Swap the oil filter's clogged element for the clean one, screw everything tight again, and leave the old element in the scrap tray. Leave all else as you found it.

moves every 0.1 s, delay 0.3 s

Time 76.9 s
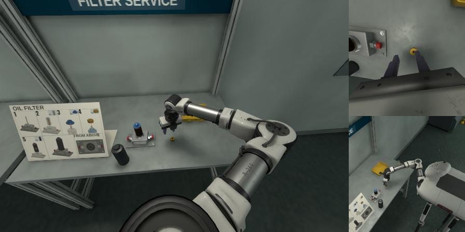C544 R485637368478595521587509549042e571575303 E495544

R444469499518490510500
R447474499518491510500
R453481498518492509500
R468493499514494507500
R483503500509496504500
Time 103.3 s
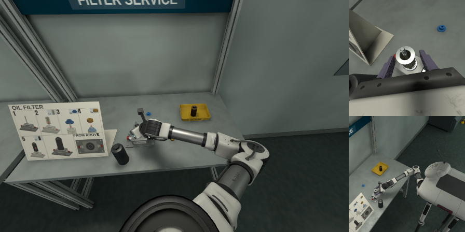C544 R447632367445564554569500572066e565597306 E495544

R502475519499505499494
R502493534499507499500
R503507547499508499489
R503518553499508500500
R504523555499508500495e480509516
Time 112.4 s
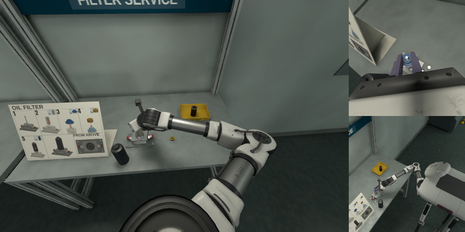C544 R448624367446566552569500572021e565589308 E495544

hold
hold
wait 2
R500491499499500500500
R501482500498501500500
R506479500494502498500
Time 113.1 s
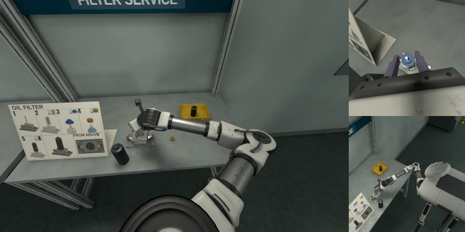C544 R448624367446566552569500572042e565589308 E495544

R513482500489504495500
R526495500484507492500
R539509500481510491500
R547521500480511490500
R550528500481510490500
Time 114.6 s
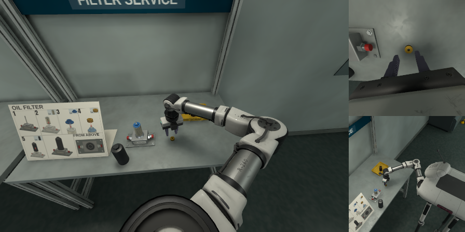C544 R496652367499600500595501531042e565575310 E495544

R500503500500500500500
hold
hold
R500507501
R499514502
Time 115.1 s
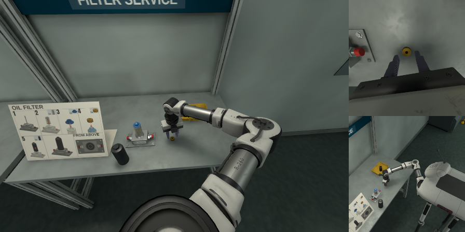C544 R496655367500600500595500530042e564577310 E495544

R499516502
R500512501
R500508500
R500505500
hold
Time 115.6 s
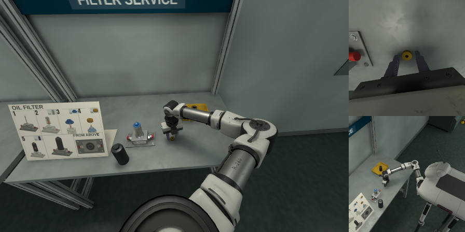C544 R496660368500600500595500530042e564580311 E495544

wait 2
R500500500500500500460
R500500500500500500460
R500500500500500500460
R500500500500500500468
hold
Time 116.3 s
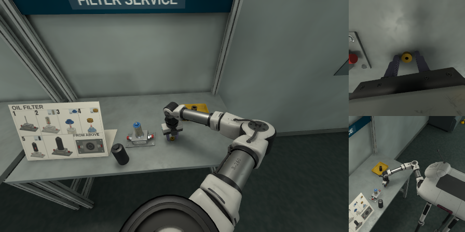C544 R496662368500600500595500530039e563581311 E495544

hold
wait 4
R500491500500494500500
R499480500500485500500
R498471501500470500500
R496467500499457500500
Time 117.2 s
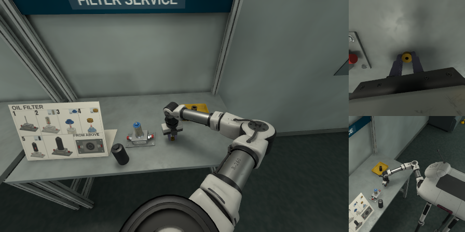C544 R496660368500600500594500534024e564580311 E495544

R493466500499451500500
R490466500500449500500
R487469500500448500500e495490504
R484471500499447500500
R481473500499447500500
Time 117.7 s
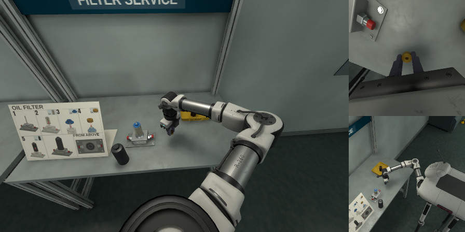C544 R493643368500600501545499590024e563570311 E495544

R478475499499448500500
R475477499500448501500
R472480499499448501500
R469482499499448500500
R465483499500447500500
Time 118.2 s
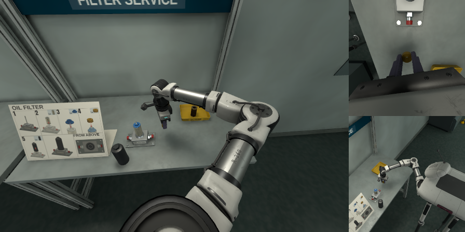C544 R482629367500600501450499587024e557566316 E495544

R464485499500448500500
R464487499500448500500
R465489499500448500500
R466490499500448501500
R470493499499451500500
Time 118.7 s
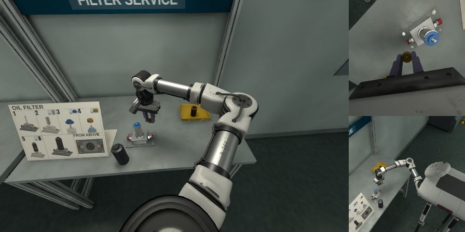C544 R464620366500600501400500507024e545564325 E495544

R476497499499457500500
R484501499500468500500
R491504500500479500500
R496505500500488501500
R499504500500494501500
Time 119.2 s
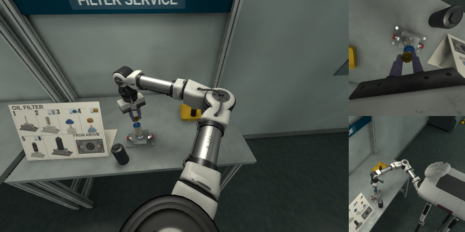C544 R449618365500600500430500429024e533565330 E495544

R500502500
R500501500
hold
hold
hold
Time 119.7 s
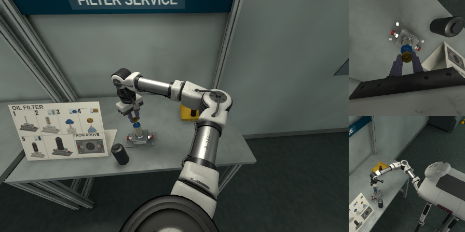C544 R449619366499600500436500423024e533567331 E495544

R500502500
R500504500
R500506499
R501506499
R501506500
R500505501
R500505500
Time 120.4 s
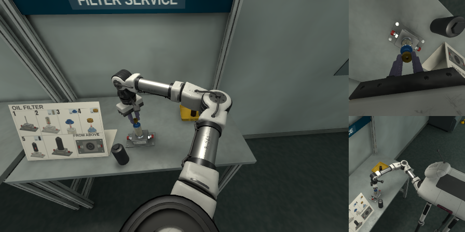C544 R449621365499600500436499423024e533568331 E495544

R500505500
R500504500
hold
hold
R500504500500516499500
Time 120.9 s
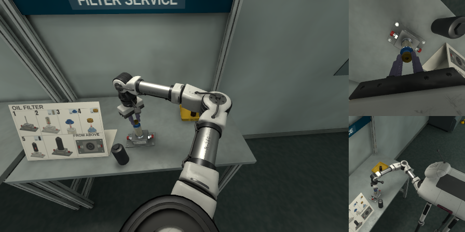C544 R449624366499600500436500423024e533569331 E495544

R500503500500534499500
R500503500500548499500
R500502500500556499500
R500502500500560499500e499497500
R500501500500560499500
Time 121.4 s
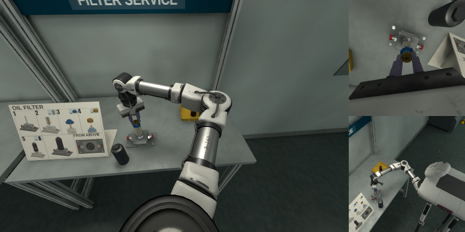C544 R449623365499600500406499467024e533567331 E495544

R500501500500560499500
R500501500500560499500
R500501500500560499500
R500501500500560499500
R500501500500560499500
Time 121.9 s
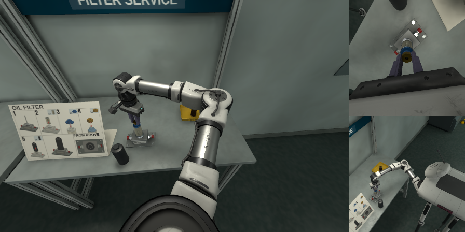C544 R449623365499600500429499570024e533565330 E495544

R500501500500560499500
R500501500500559499500
R500501500500559499500
R500501500500560499500
R500501500500560499500e496493500
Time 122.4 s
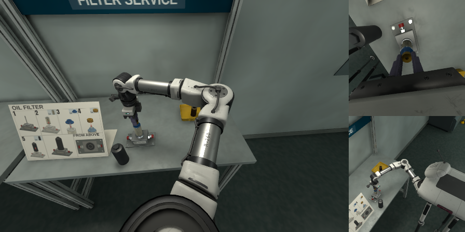C544 R449624366499600500532500595024e532560330 E495544

R500501500500559499500
R500501500500559499500
R500501500500560499500
R500501500500560499500
R500501500500560499500
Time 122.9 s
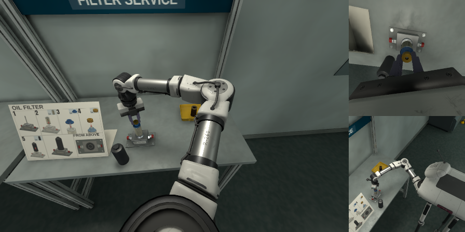C544 R449624366499600500599501514024e531555329 E495544

R500501501500560499500
R500501501500559499500
R500501501500558499500
R500501501500552499500
R500501501500542499500
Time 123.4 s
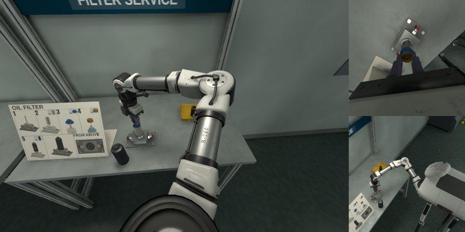C544 R449624366499600500565501424024e530549328 E495544

R500501501500524499500
R500501501500508499500
hold
hold
R500500500500500500500
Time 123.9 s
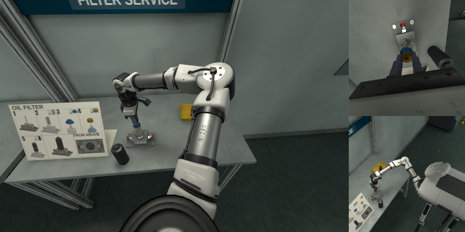C544 R449624365500600500509500400024e528544327 E495544

hold
hold
hold
R500500500500500500511
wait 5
R500500500500493500500e502509503
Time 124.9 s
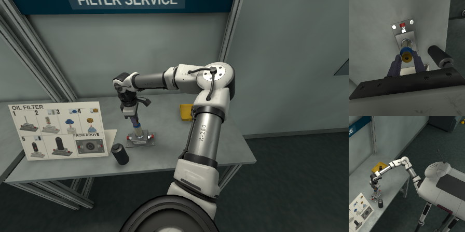C544 R449624365500600500508500400035e528544326 E495544

R500501501500478499500e506519505
R501501501500463499500
R500501501499450500500
R500500500499443500500
R500500500500441500500
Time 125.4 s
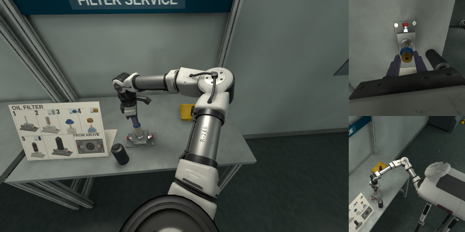C544 R449624365500600500538500408035e530549328 E495544

R500500500500441501500
R500500499499440500500
R500500500499440500500
R499500500499440500500
R500500500499441501500
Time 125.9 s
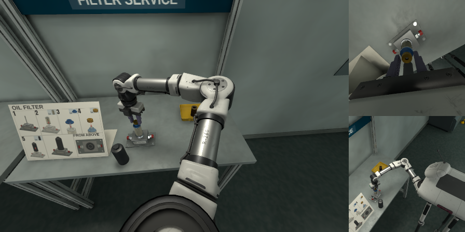C544 R449624365500600500600500502035e531555329 E495544

R500500500500441501500
R500500500500440500500
R499500500499440500500
R500500500499441500500
R500501500499441501500
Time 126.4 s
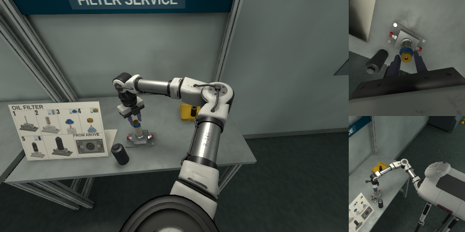C544 R449624366500600500552500586035e532560330 E495544

R500500499499440501500
R500500499500440500500
R500500500500441500500
R500500501499441500500
R500500500499440500500
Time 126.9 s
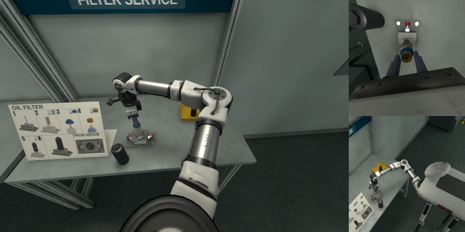C544 R449624365500600500446500584035e533564330 E495544

R500500499499440500500
R500500500499441501500
R500500500499441501500
R500500500500443500500
R500500500500451500500
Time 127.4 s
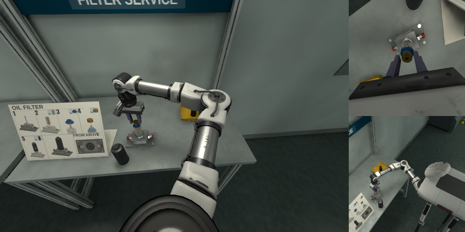C544 R449624365500600499401500489035e532567331 E495544

R500500500500464500465
R500500500500481500500
hold
hold
hold
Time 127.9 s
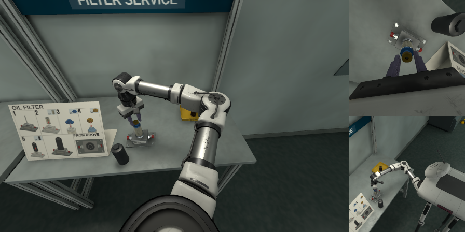C544 R449624365500600500436500423034e533569331 E495544

hold
R500500500500506500500
R500500500500521500500
R500500500500538500500
R500500500500550500500
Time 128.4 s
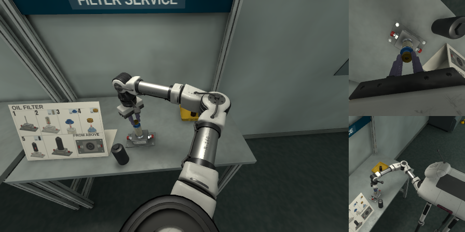C544 R449624365500600500434500425024e533569331 E495544

R500500500501556499500
R500500500501559499500
R500500500501560499500
R500500501501560499500
R500500501501560499500
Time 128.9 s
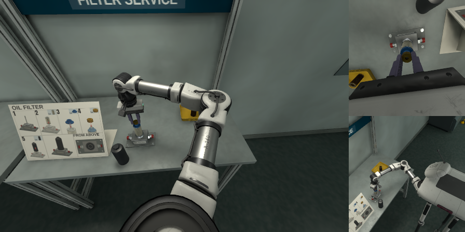C544 R449624365500600499400500507024e533566331 E495544

R500500501501560499500
R500500500501559499500
R500500500501559499500e498495500
R500500500501560499500
R500500500501560499500
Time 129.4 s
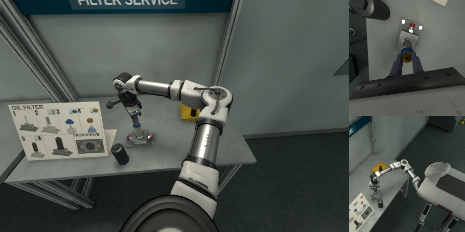C544 R449624365499600500462500593024e533563330 E495544

R500500500500559499500
R500500500501559499500
R500500500501560499500
R500500500500560499500
R500500500501560499500
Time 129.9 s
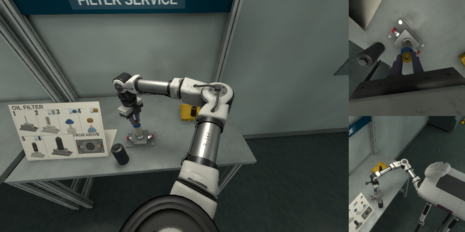C544 R449624365499600500566501575024e532559330 E495544

R500500500501560499500
R500500500500559499500
R500500500500559499500
R500499500500560499500
R500499500500560499500
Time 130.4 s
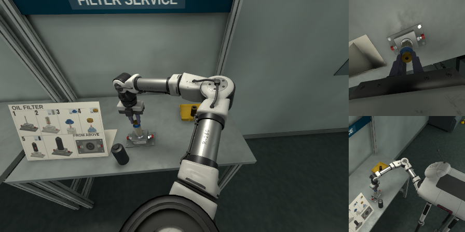C544 R449624365499600500596501474024e531553328 E495544

R500499500500556499500
R500499501500549499500
R500499501500537499500
R500499501500519499500
hold
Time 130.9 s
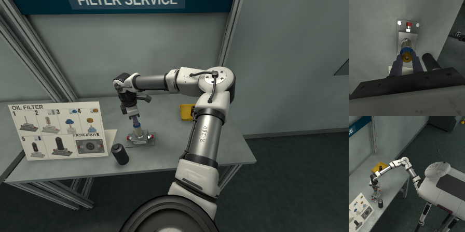C544 R449624365499600500526500403024e529546327 E495544

hold
R500499501500500499511
hold
hold
hold
R500500500500498500500
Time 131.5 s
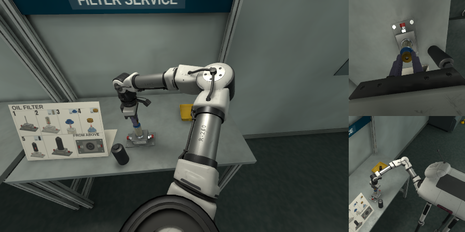C544 R449624365500600500508500400028e528544327 E495544

R500500500500486500500
R500501499500470500500
R501501500499456500500
R500500500499446500500
R500500500500442500500e505516504
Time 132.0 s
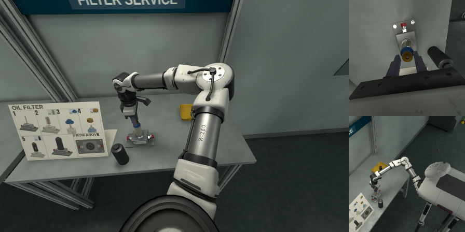C544 R449624366500600500523500403035e528546327 E495544

R500500499500440500500
R500500500499440500500
R500500501499441500500
R500501500499441500500
R500500500500440501500
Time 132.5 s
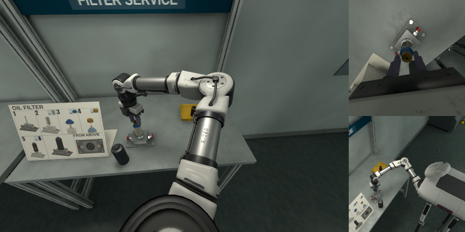C544 R449624366500600500598500480035e531553329 E495544

R500500500499440501500
R500500500499441500500
R500500500500441500500
R500500499500440500500
R500500500499440500500
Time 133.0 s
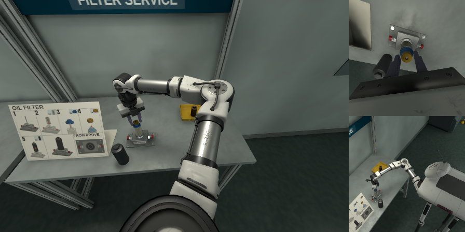C544 R449624366500600500570500572035e532559330 E495544

R500501500499440500500
R499501500499441501500
R500500500499441501500
R500500500499440500500
R500500500500440500500
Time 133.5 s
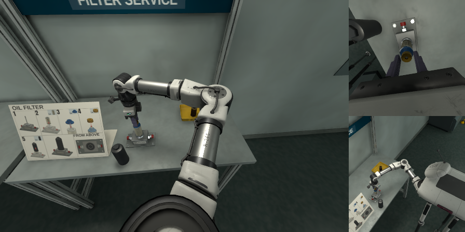C544 R449624366500600500466500594035e532563330 E495544

R500500500500440500500
R500500500499441500500e500509501
R500500500499441500500
R500500500499441500500
R500500500499447500500
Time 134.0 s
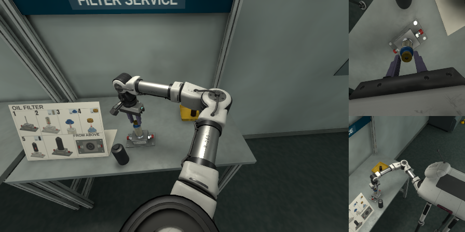C544 R449624366500600500401500511035e532567331 E495544

R500500500500456500465
R500500500500472500500
hold
hold
R500500500500500500500
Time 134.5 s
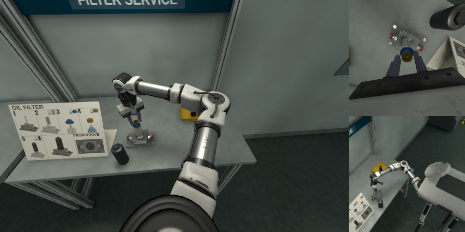C544 R449624366500600500435500424035e532569331 E495544

R500500500
R500500500500501500500
R500500500500514500500
R500500500500530500500
R500500500501544500500
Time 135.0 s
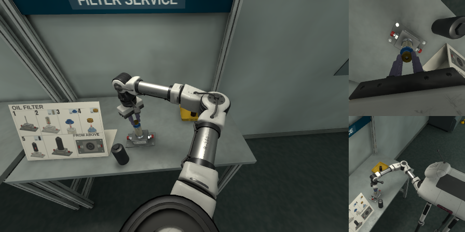C544 R449624365500600500436500423024e532569331 E495544

R500500500501554500500
R500500500501558500500
R500500500501559499500
R500500500501560499500
R500500500501560499500
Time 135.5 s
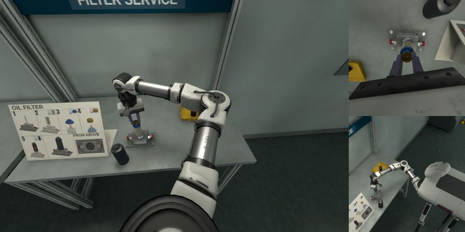C544 R449624365500600499401500485024e533567331 E495544

R500500500501559499500e499497500
R500500500501559499500
R500500500501560499500
R500500500501560499500
R500500500501560499500
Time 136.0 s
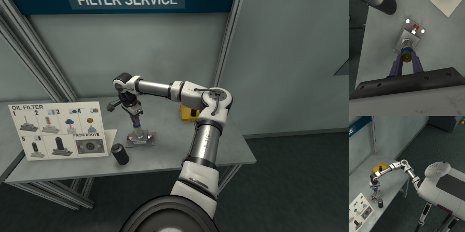C544 R449624365499600500442500582024e533564330 E495544

R500500501500560499500
R500500501501559499500
R500500501501559499500
R500500501501560499500
R500500501501560499500
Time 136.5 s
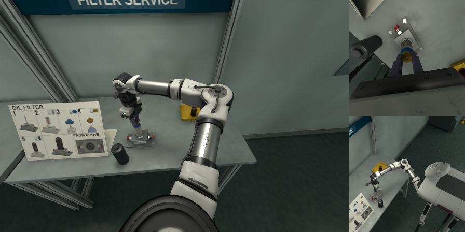C544 R449624366499600500557500582024e532560330 E495544

R500500501501560499500
R500500501501560499500
R500500501501559499500
R500500501501559498500
R500500501501560498500
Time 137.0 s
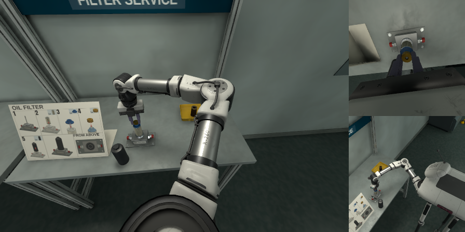C544 R449624365499600500600501495024e531554329 E495544

R500500501501559499500
R501500501500553499500
R501500501500544499500
R500500501500528499500
R500500501500511499500
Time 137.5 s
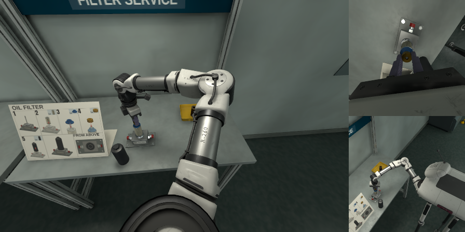C544 R449624365499600500542500409024e529547327 E495544

hold
hold
R500500500500500500500
hold
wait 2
R500500500500500500511
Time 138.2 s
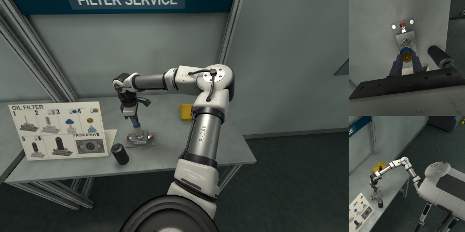C544 R449624365500600500508500400024e528545327 E495544

hold
hold
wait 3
R500500500500496500500
R500500501500481499500
R500500501500465499500
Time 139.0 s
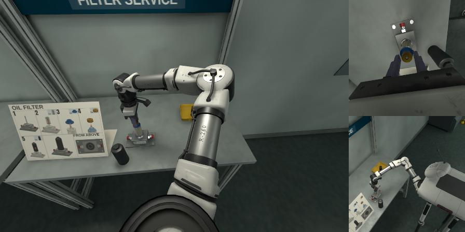C544 R449624365500600500508500400035e528545327 E495544

R500500500500452500500
R500500500499444501500
R500500500499441500500
R500500500500441500500
R500500499500441500500
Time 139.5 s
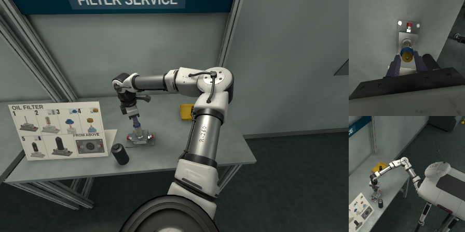C544 R449624365500600500570500428035e529550328 E495544

R500500500499440501500
R500500500499440500500
R500500501500441500500
R500501500499441500500
R500500500499440500500
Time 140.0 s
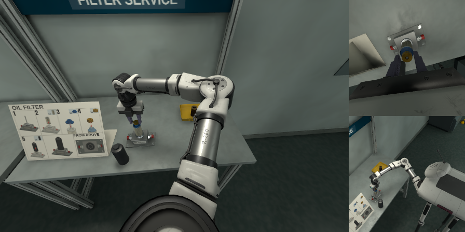C544 R449624366500600500598500520035e531556329 E495544

R500500500499440501500
R500500499499441501500
R500500500500441500500
R500500500500440500500
R500500500499440500500
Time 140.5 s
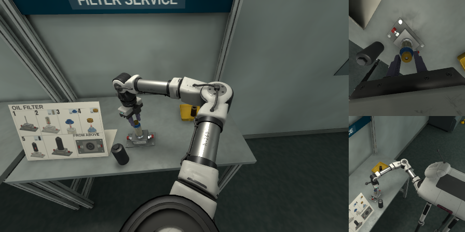C544 R449624366500600500525500597035e532561330 E495544

R500500500499441500500
R499500500499441500500
R499500500499440501500
R500500500499440501500
R501501500500440500500
